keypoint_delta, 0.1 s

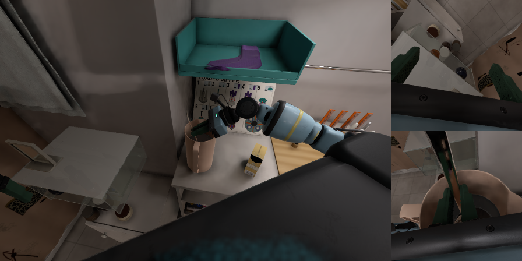R -4 418 408, -84 55 1, 3 4 100, 12. L -454 362 119, 0 100 0, -93 0 -37, 110. Base. Camera 642, 0 71 70, 100 0 0

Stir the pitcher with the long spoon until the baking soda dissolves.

R508504499513517512512516488 L500500500 B500500500
